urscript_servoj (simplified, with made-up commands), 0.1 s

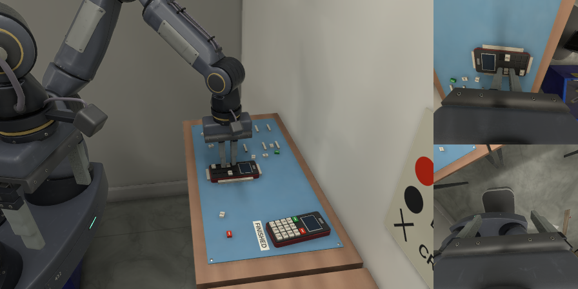R joints -15 -2 21 114 -16 80 41, 285 -119 217, 0 0 -100, 0 -100 0, 110. L joints 14 29 14 102 -35 53 -52, 463 253 33, 2 1 -100, -96 -29 -2, 14. Torso joints 522. Base. Camera 559 -406 533, -15 81 -56, 99 17 -3
right: servoj([-0.2696, -0.0293, 0.3628, 1.9882, -0.2739, 1.4007, 0.7085])
right: rq_move(0)
left: servoj([0.2365, 0.5099, 0.2446, 1.7887, -0.6116, 0.9195, -0.9071])
left: rq_move(222)
set_torso([0.522])
set_base([0.000, 0.000, 0.0000])

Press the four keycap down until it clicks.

right: servoj([-0.2700, -0.0303, 0.3632, 1.9875, -0.2735, 1.4021, 0.7084])
left: servoj([0.1468, 0.4986, 0.2202, 1.7778, -0.5874, 0.9511, -0.6909])
left: rq_move(205)
set_base([0.000, 0.000, 0.0004])
